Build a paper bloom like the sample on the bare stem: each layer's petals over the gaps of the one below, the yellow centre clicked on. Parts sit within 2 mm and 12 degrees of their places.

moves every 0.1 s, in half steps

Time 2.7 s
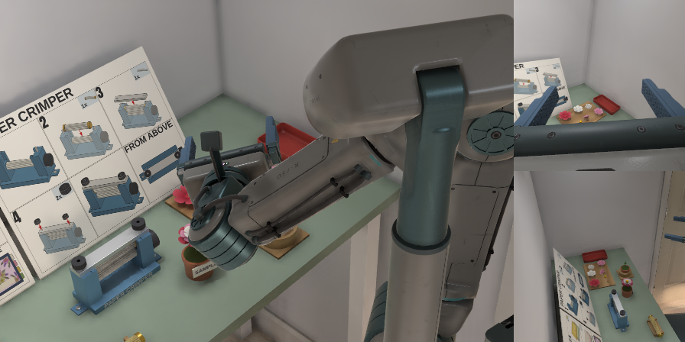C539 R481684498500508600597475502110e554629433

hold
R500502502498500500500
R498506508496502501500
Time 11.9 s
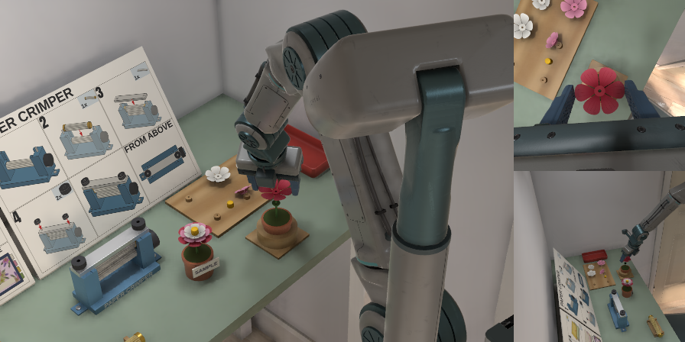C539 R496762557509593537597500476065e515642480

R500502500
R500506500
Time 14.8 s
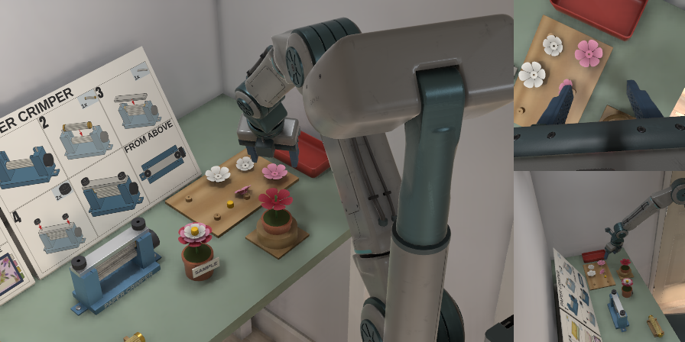C539 R495768586509593535597499475070e516654500

R501550594
R501548576
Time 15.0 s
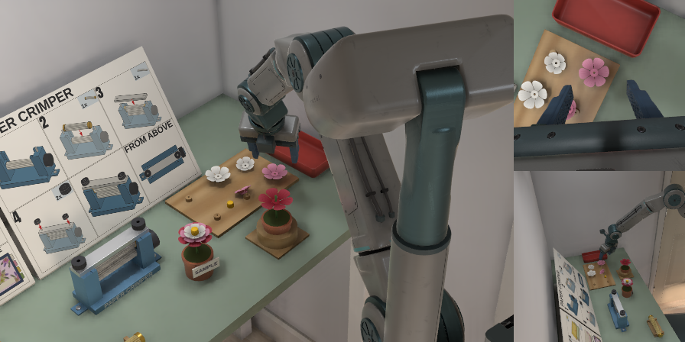C539 R495773595509593535597500475070e516662508

R498550549
R499544524
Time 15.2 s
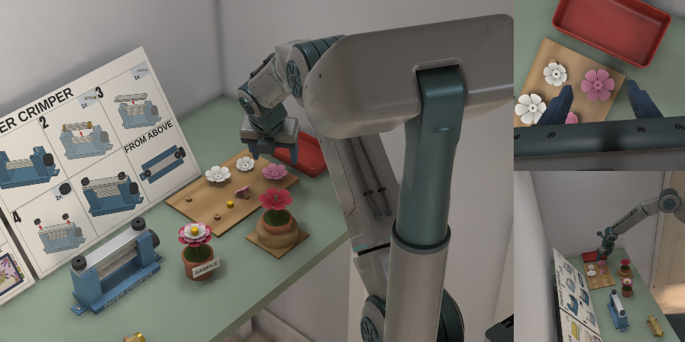C539 R495778599509593535597500475070e516668512

R500532510
R500520502500500500500
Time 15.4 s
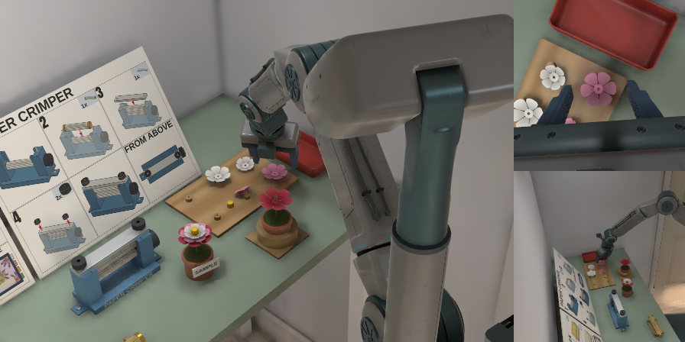C539 R495781600509593535597500475070e515671514

hold
hold
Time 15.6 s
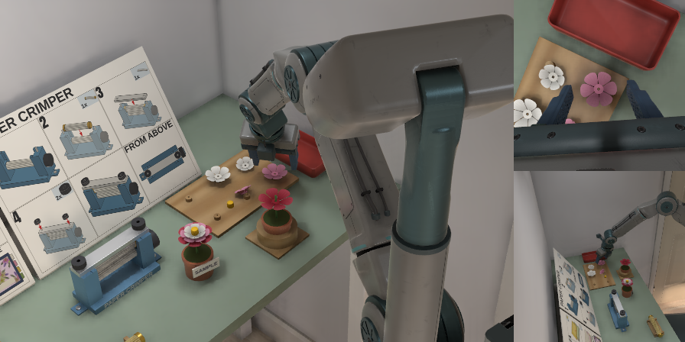C539 R495782600509593535597500475070e515671515

hold
R500504500
R500508502500500500496
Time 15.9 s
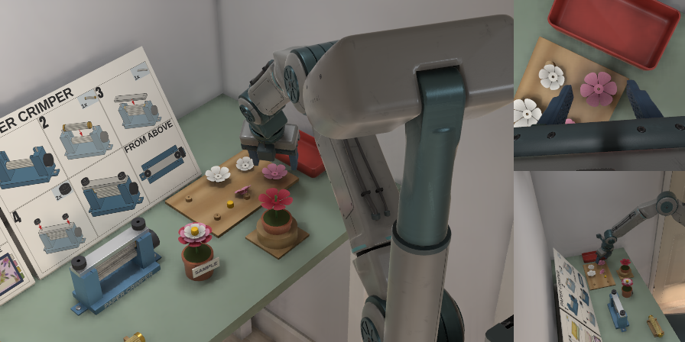C539 R495782600509593535597500475068e515671515

R497516504
R497520504500500500497
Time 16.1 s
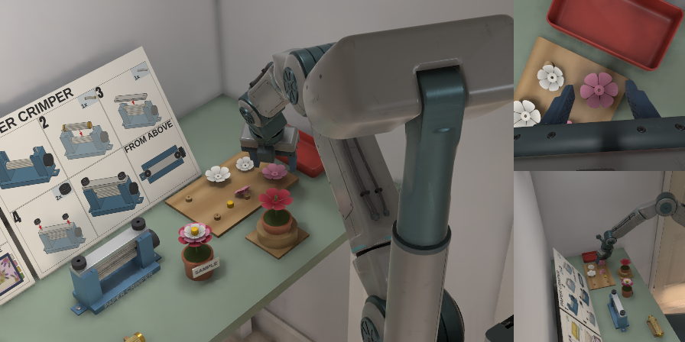C539 R495784600509593535597500475063e515673515

R498520502
R500514500
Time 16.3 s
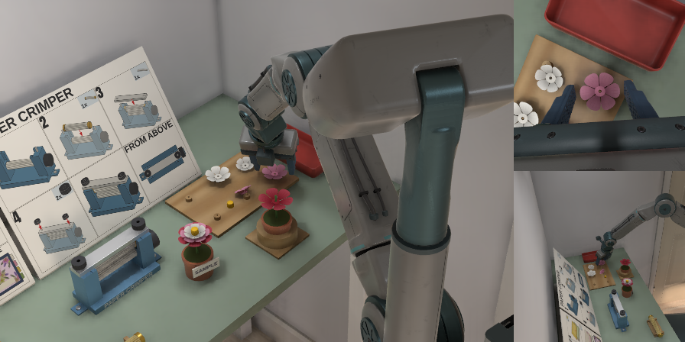C539 R495786601509593535597500475063e514674516

hold
R500502500
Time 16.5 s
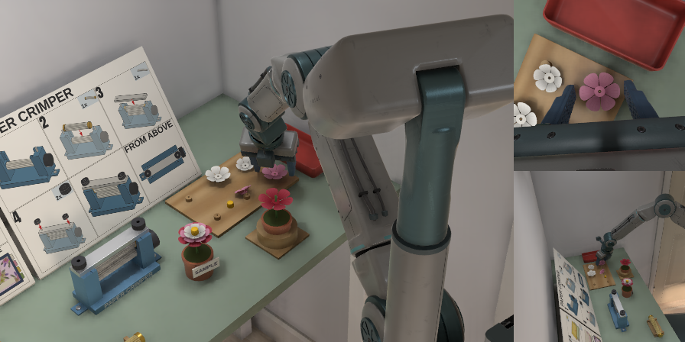C539 R495786601509593535597500475063e514674516

hold
R500500500500500500486
hold
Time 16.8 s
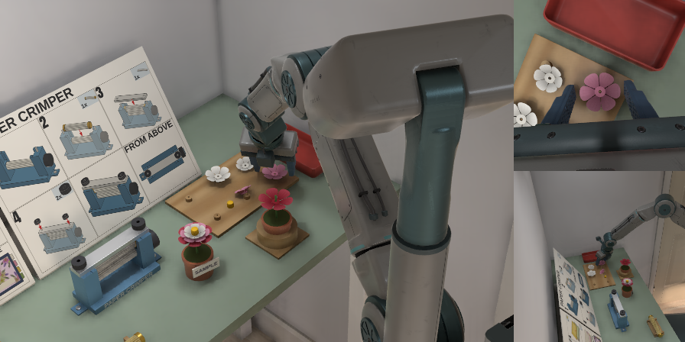C539 R495786601509593535597500475055e514675516

hold
hold
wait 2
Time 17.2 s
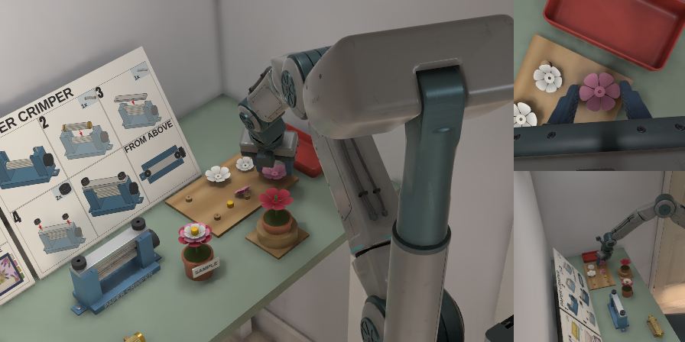C539 R495786601509593535597500475053e514675516

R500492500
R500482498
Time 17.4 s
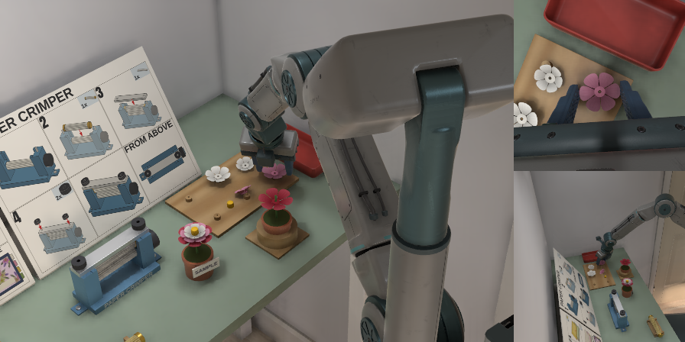C539 R495786601509593535597500475053e514674516

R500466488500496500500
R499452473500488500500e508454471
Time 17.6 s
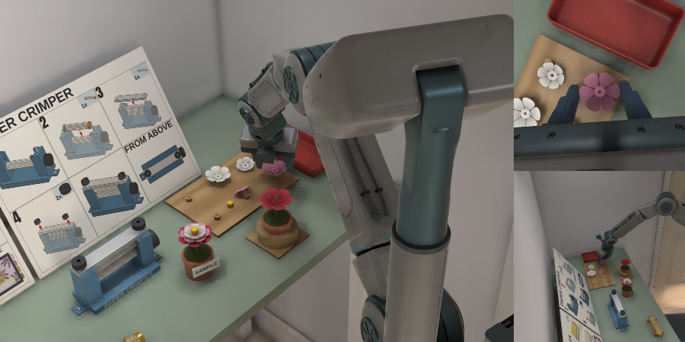C539 R495782599508593535597500477053e515672515

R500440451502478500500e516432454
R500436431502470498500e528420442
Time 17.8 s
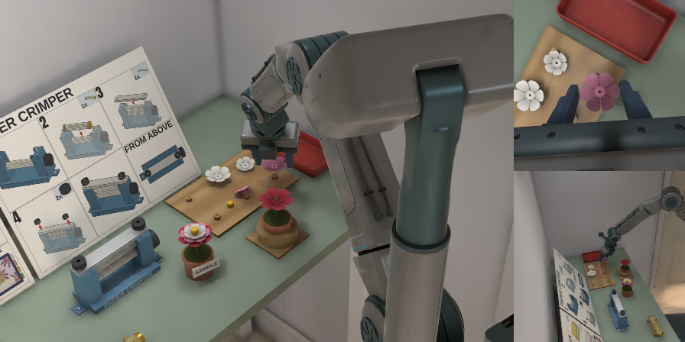C539 R495776594505593537599500486054e516665510

R501432416500466498500e540416435
R500430412500464498500
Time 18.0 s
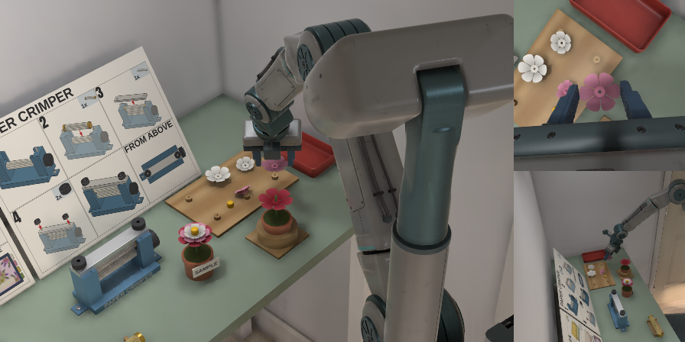C539 R495768585501593537600500498053e520657504

R499430408500462498500
R499436406500464498500
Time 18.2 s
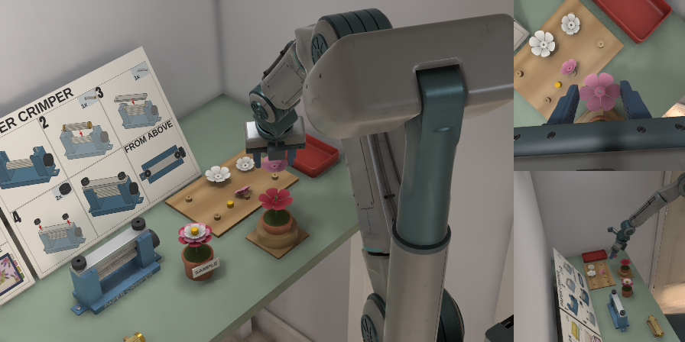C539 R495761576496592538599499512053e524649496

R501452404498470500500
R502476409498476500500
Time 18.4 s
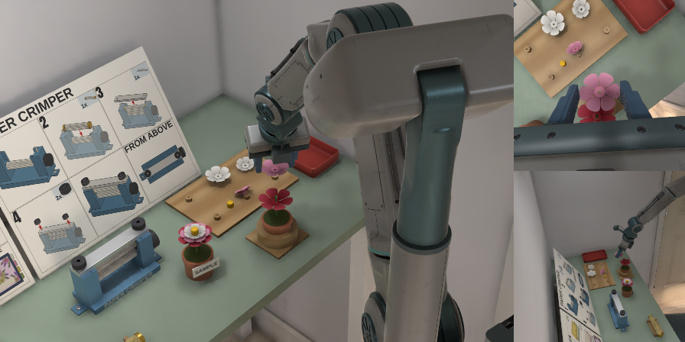C539 R495757566493593537598499521053e529643488

R501500427498484500500
R500516449498490500500
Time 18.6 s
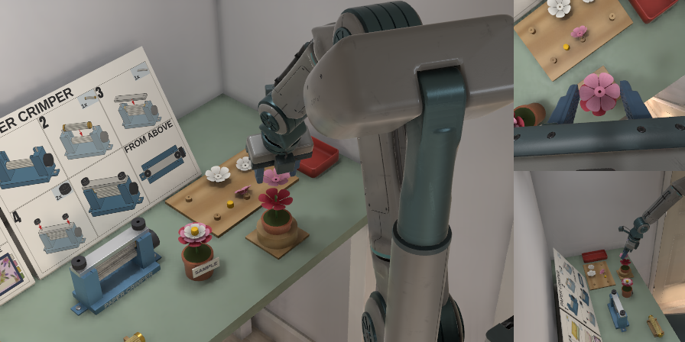C539 R495757559491593537596499526053e531639483

R499524473
R500522490
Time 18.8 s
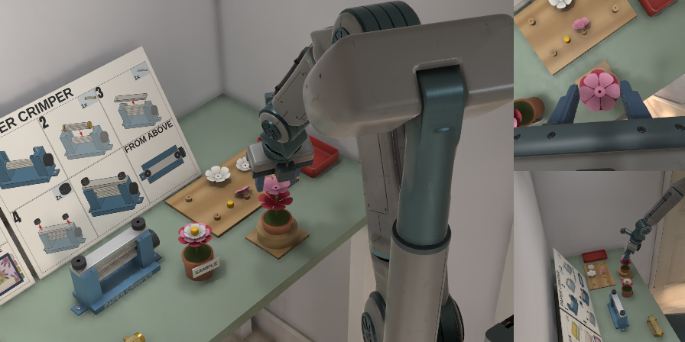C539 R495760557490593536596499527053e530639483

R498514498500500500500
hold
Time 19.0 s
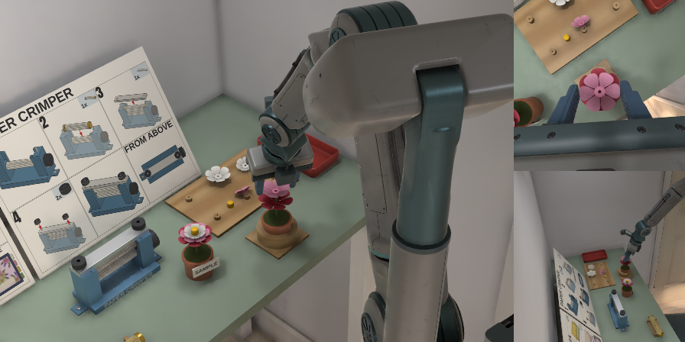C539 R495761557490593536596499528053e529640484

hold
hold
R500502500
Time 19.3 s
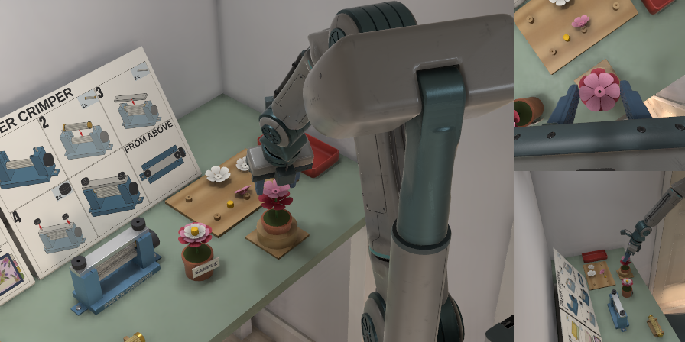C539 R495761557490593536596499527053e529640483

R500506500
R498510500
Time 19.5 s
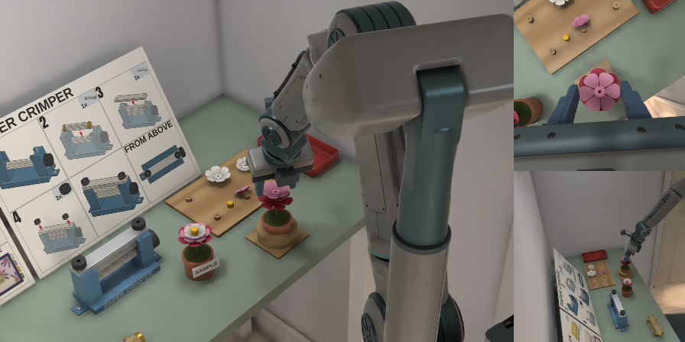C539 R495762557490593536596499527053e529640484

R498512502
R500512500
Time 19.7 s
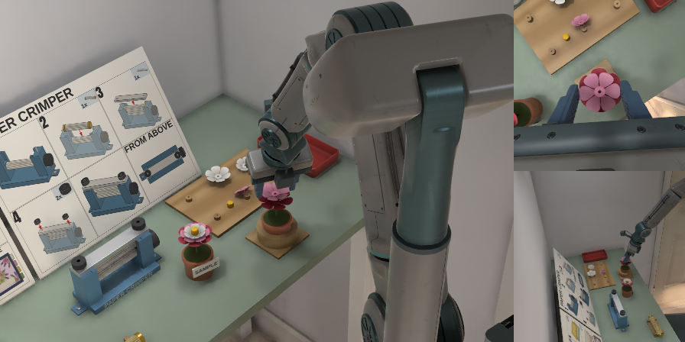C539 R495763557490593536596499527053e528640484

R502510500
R500510500
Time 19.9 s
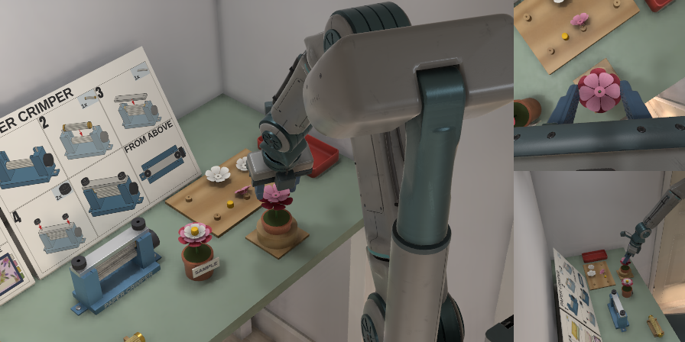C539 R495764557490593536596499527053e528641485

R498512500
R500512500
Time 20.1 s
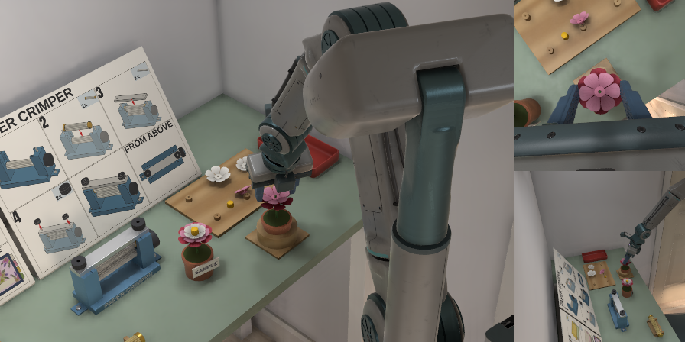C539 R495765557490593536596499527053e527641486

R500510500
R500506500
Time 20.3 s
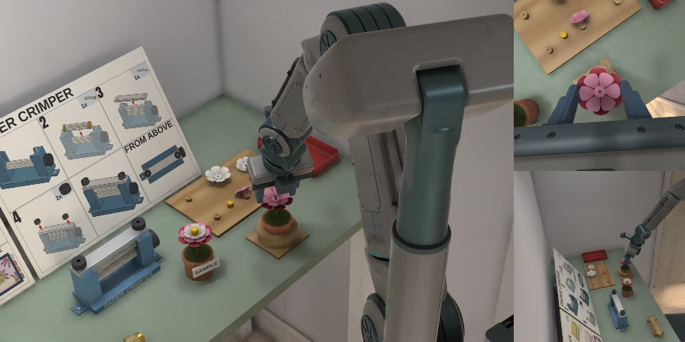C539 R495766557491593536596499527053e527642486

hold
hold
hold
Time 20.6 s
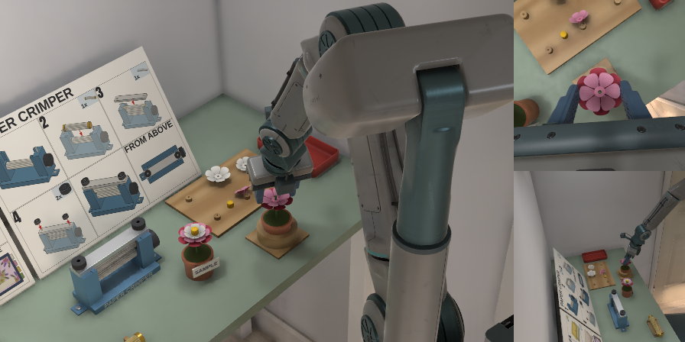C539 R495766557491593536596499527053e526642486

R500500500500500500514
R500500500500500500511
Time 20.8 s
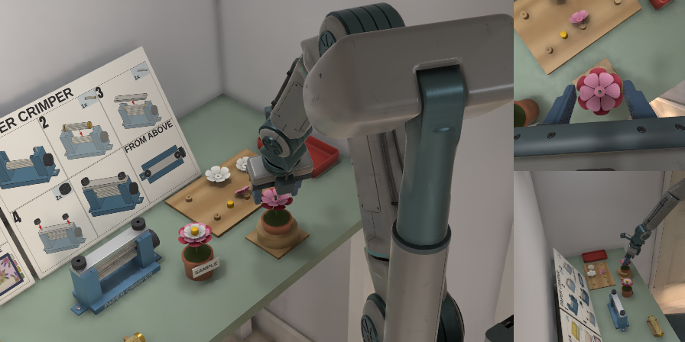C539 R495766557491593536596499527066e526642486

hold
hold
R500496500
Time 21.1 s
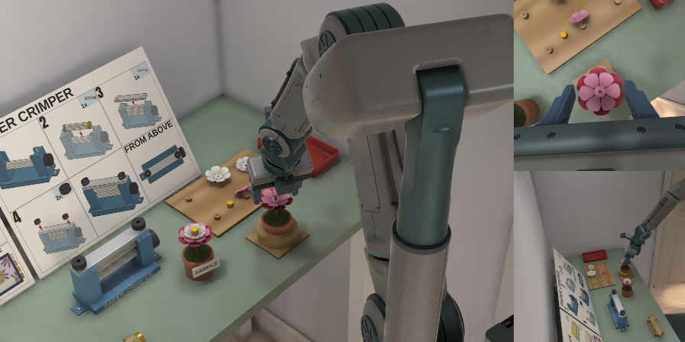C539 R495766557491593536596499527064e526642486

R500488500
R500474502
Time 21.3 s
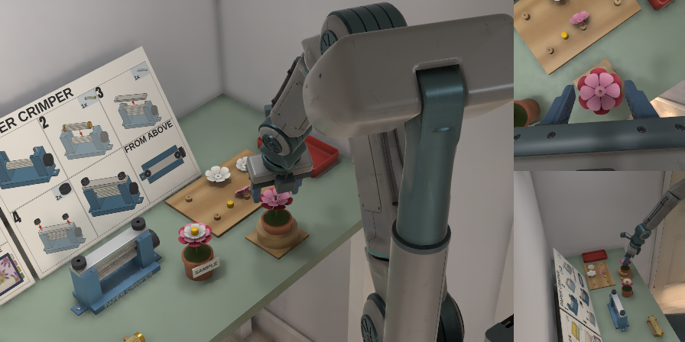C539 R495765557490593536596499527064e527642486

R499458504500502500500
R496456518502510500496
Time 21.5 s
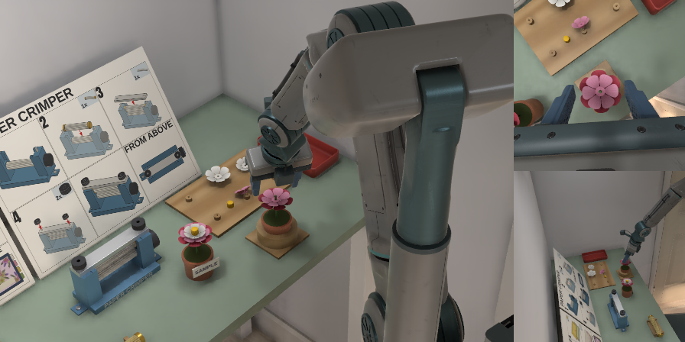C539 R495760558491593537596499526062e529640484

R490470539504522501500
R482488560506532501496
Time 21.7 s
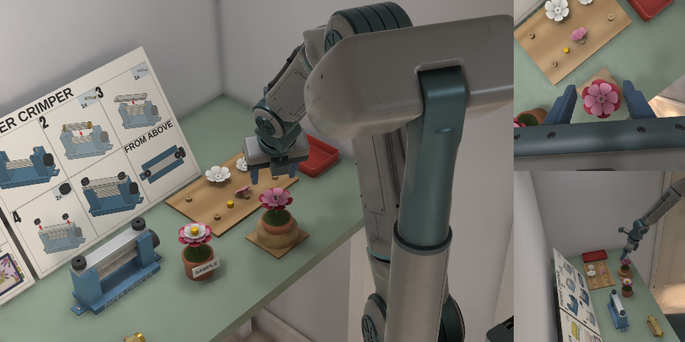C539 R493757562494592539598499517056e528640483

R480500569508536502500
R481508572508536502500
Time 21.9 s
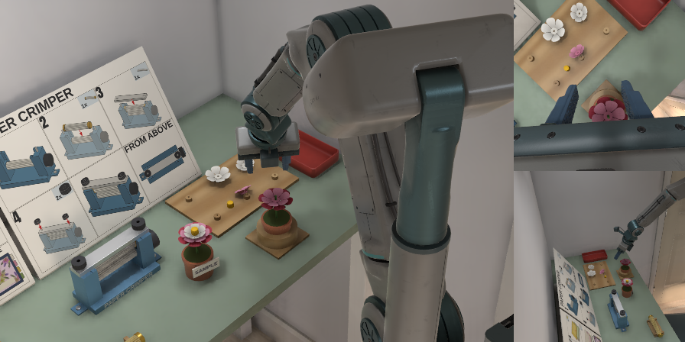C539 R491758569499591542600499505056e522642486

R481516572507538504500
R480524576507538504500
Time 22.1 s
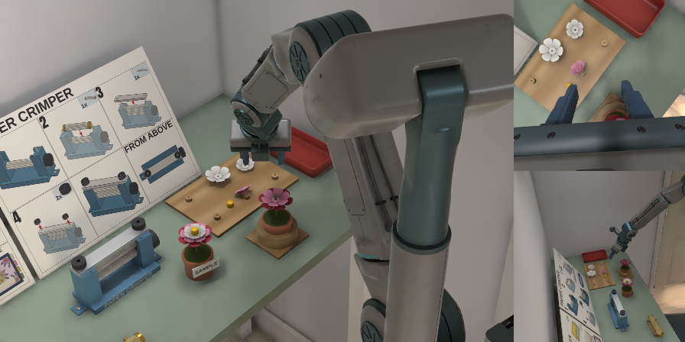C539 R489760577504590544600500491056e517646490

R480532576508538502500
R480536576508538502500e426564540
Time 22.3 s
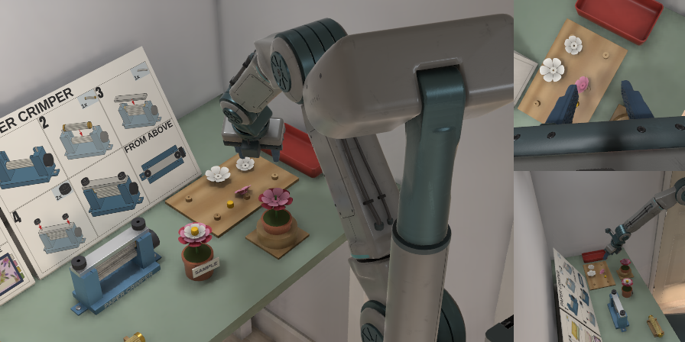C539 R487763585509589545598501478056e511652495

R478538575510538502500e429572538
R478538575510538502500
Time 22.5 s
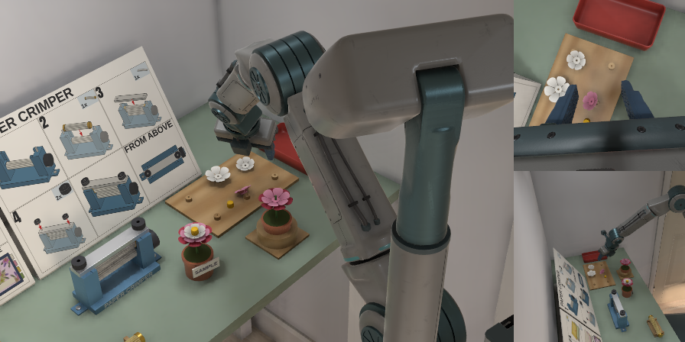C539 R485767592515587546594502465056e503659499

R481540574508538502500
R481538572508536502500
